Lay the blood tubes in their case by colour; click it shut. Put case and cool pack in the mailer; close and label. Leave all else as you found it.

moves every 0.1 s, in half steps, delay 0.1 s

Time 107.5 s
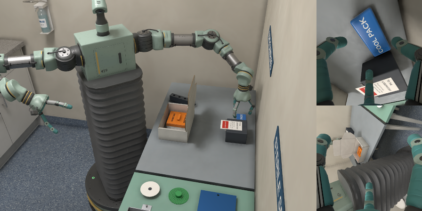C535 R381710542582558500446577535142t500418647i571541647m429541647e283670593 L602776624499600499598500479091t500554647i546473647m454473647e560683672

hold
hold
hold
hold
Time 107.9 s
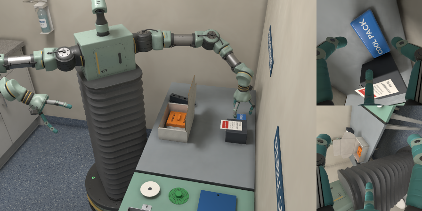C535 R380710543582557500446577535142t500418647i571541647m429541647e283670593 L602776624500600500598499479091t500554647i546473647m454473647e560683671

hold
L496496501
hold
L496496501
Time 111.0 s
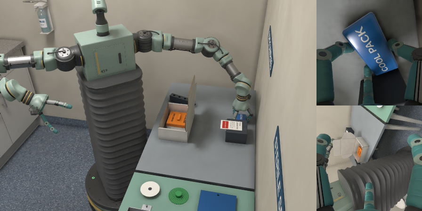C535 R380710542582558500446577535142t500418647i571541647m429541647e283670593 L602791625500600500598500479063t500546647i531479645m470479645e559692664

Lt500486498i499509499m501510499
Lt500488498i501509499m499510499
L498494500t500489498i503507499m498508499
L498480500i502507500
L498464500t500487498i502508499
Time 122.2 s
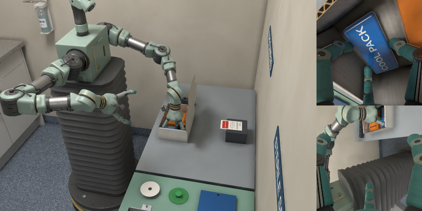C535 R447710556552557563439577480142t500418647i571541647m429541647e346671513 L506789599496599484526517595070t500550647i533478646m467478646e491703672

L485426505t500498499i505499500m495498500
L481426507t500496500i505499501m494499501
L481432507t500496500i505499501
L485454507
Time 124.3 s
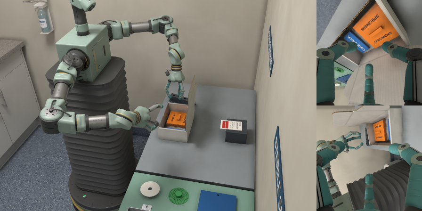C535 R483726557546549574433574493084t500444647i541524647m459524647e382689506 L512751638498595470546528584054t500536647i530483646m470483646e498678720

R654494534478492534500t500509500i496497500m504497500 L575394617484512503500i501499500
R652474543468492538500t500510500i495497500m505497500 L595392591483510507500
R645464552460492539500t500512500i496498500m504498500 L610394558479506510500
R626466557454494538500t500502500i495498499m505498499 L618414516480500514500
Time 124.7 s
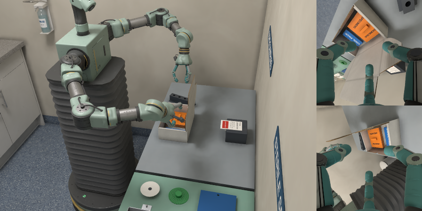C535 R506727562532564570421559482065t500456647i534519647m466519647e412689512 L524736655494592462551536579056t500536646i531482646m469483646e492672738

R603480557454494537500t500509498i485492496m515492496 L614438478482494515500
R569498549460496529500t500502499i498499499m502499499 L590468460486486515500
R539510536469498522500t500511498i491495497m509495497 L561488457490482514500
R516510522t500501501i507504502m493504502 L531498470496484511500
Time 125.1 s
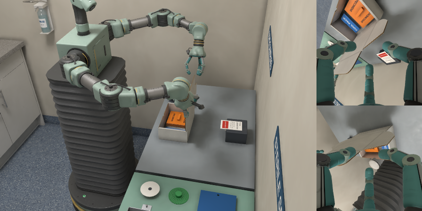C535 R522725570516583554413537469047t500463646i525515645m475515645e440678527 L541726653488588454545547576056t500536646i531482646m469483646e495671730

hold
R497500507496500501500
R496498503
hold
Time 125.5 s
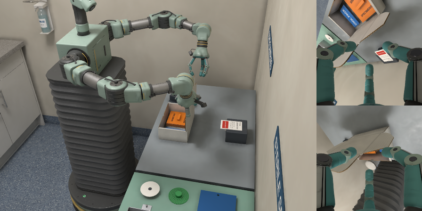C535 R523727571513586549411532467055t500465647i530518647m470518647e445675532 L544726651487587452538549578056t500536646i531482646m469483646e497672724

hold
hold
hold
hold
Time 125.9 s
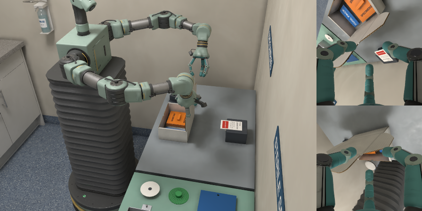C535 R523727571513587548412532466056t500465647i531518647m469518647e445675532 L544727651487587452538549578056t500536646i531482646m469483646e497672724

R494498501 L494498499
hold
hold
R496498501
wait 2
R500514512 L492518491
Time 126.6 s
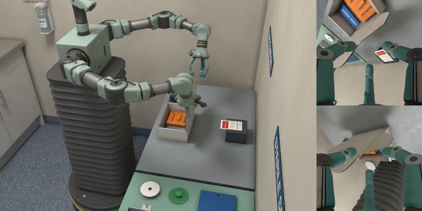C535 R523727571513586548412532466056t500465647i531518647m469518647e445676531 L544727650487587452538549578056t500536646i531482646m469483646e497672724

R502532524500498500500 L489540482
R507554539 L485564470
R510566547 L484576466500498500500
R510568547500502502500 L486568468500492502500
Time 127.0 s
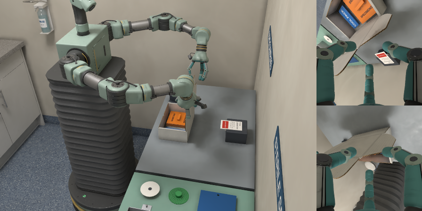C535 R524732575513586549412532466056t500465647i531518647m469518647e446678533 L543733647487587452538549578056t500536646i531482646m469483646e497675723

R507560541501506504500 L488554476501484506500
R503542530502518510500 L491532485502470514500
R501522516505530515500 L493514495506458523500
R499508506506544523500 L496504499507448529500
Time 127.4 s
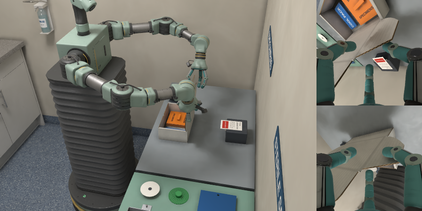C535 R525741580512587548409530470056t500465647i531518647m469518647e449683536 L542742644488587452529550582056t500536646i531482646m469483646e498680721

R498500500507552529500 L498500502510442533500
R496500499507556531500 L494498503510438533500
R494500499508558533500 L491500506510438535500
R488500500510560533500 L485500507508438535500
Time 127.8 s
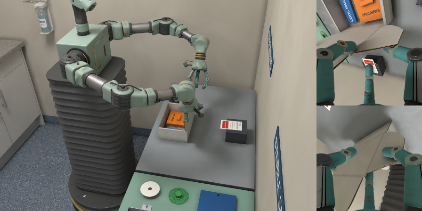C535 R526742581512587548401516496056t500465647i531518647m469518647e449684536 L541742644488587452495548588056t500536646i532482646m469483646e498680721

R484500503510560533500 L481502507508438535500t500499500
R481500505510560533500 L476502504508436535500e499494508
R479502510508560533500i498501500m499498500 L471504499510438535500i498498500e499494504
R478502514508560533500 L468504489510440533500i497497500
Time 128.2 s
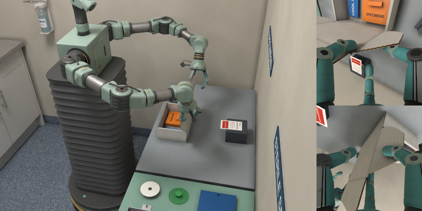C535 R524743581512587549404499527057t500465647i533517647m470520647e448685535 L539743645488587452459540582056t500536647i533484646m469483646e497680723

R477504522507558531500i497502500m499497500 L464504478507448529500
R479504532509552529500i497503500m499497500 L464502468504462522500
R483504542508542523500i496504500m499497500 L467498461500480510500i498497501
R488500547506522513500i496505500m498497500 L469496461491504497500
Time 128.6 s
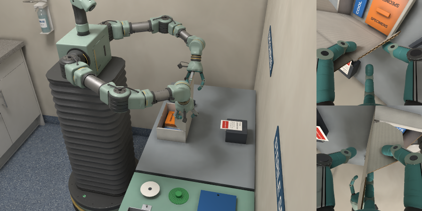C535 R521744583513587548417482553056t500465647i533515647m470518647e446685533 L535744642488587452434529569056t500537647i530482646m469483646e497679724

R492498548506504501500i495505500 L472492466483524487500
R494492546506482487500i496506500 L469492475478538477500i501501500
R491490542508466474500 L467494483477544472500t500498500
R484490537506458466500i496505499m499500500 L462502492480540469500
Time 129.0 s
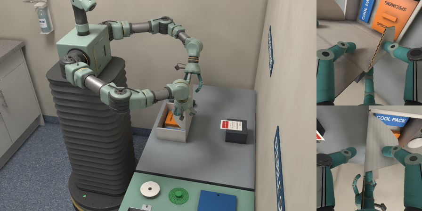C535 R520744590513585550419480555056t500465647i532518647m468516647e446686533 L531743637487584447444538573056t500537647i530481647m469483646e497681724

R477496530504458463500m500502500 L459508499482534469500
R469504522502464463500m501502500 L458516503484526468500t500498500
R464510516500472464500i495501499 L457520508484522468500
R462516515500478465500 L459522509482520469500
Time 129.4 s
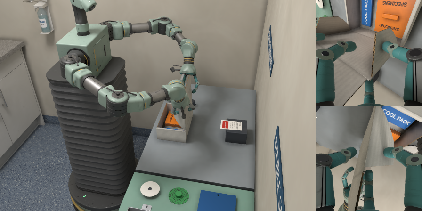C535 R517743594517581555407496535057t500464647i531521646m468517647e444689531 L525745636491580441465553578055t500535647i531482647m469483646e495684730

R462520513498482468500i497499500 L461524511482520469500
R461522511498482468500 L465524510485518472500
R463522510498482466500 L469520507488516476500m501500500
R467522508499482470500i499498501 L479512506491510483500m502501500
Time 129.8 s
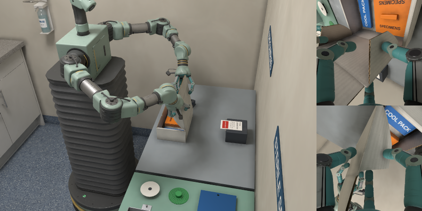C535 R512747596525578557404512525055t500464647i528521646m469518647e437693526 L520748638498576435483564575056t500535647i531482647m467481647e492688738

R473518507499484474500i500498501 L486506502t500501500m503501500
R481512505499490482500i500497501
Ri501497500 Lm504502500
hold
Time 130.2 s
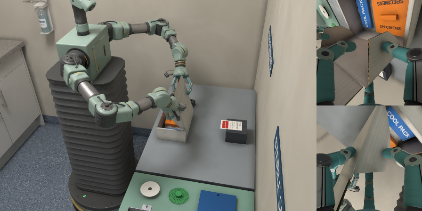C535 R508749597531575559405526518056t500463647i529519647m469518647e432697523 L518750638500574433489567574057t500536647i531482647m467481647e490690741

Ri501498500 Lm504502500
Ri501498500 Lm504502499
Ri501498500
R496500501500498500500t500502500i501498500 L494500499500502498500
R487504504501494492500i501498500 L486504502499506492500t500499499
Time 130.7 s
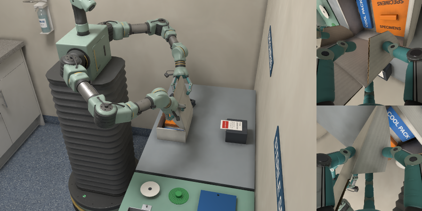C535 R508750597532575559405527518057t500463647i531518647m469518647e431697523 L518750638500574433489567574056t500537647i531482647m469482647e490690741

R475510506499490484500t500503499 L475510506495510485500t500498499
R461516509497482472500 L461518511491516473500
R451522511493478463500t500503499e458520481 L452524515488522464500
R447530513488474455500 L448530515488526455500
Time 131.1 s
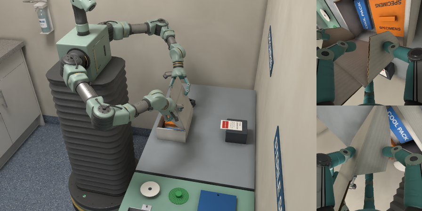C535 R505751597535572560407535512057t500463647i532518647m469518647e428699521 L515751639502573431498569573056t500537646i531482647m469482647e489691743

R447534513485474452500t500504500 L448536515489528451500
R454538514481472450500 L451538513491528451500
R456538514480472453500 L455538512493528448500t500497500
R461538511476470453500 L459538509497530448500m504501499
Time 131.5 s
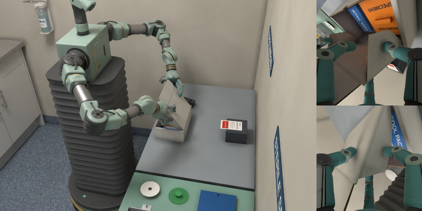C535 R497757599544567560418557496057t500465647i532519647m469518647e421702518 L508757641510567427526569567056t500537646i531482647m468483646e485695749

R463536510474470454500 L463536510499530447500
R467532508472468456500i498498499 L465532510503532449500m505500500e474548517
R468530506472468456500t500502499i498497499 L471528511503532449500t500498500e473548517
R470526505472468458500 L473526511506532450500e476540514
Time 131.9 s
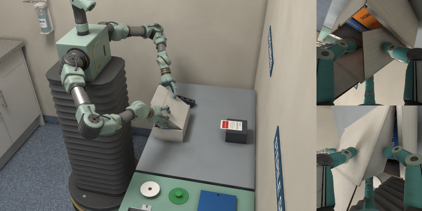C535 R492762600550564559436573476056t500465647i532520647m469518647e415706517 L503762643516564425554559561055t500536646i531482647m469484646e481702753

R474524502473470462500 L477524510506530452500m504499500e480532512
R478518502476474468500t500501500i499495500 L481518507505526461500e485524507
R484512503481480475500i499495500 L485514505505520469500m503498499
R490508502t500501500 L490508504t500499500
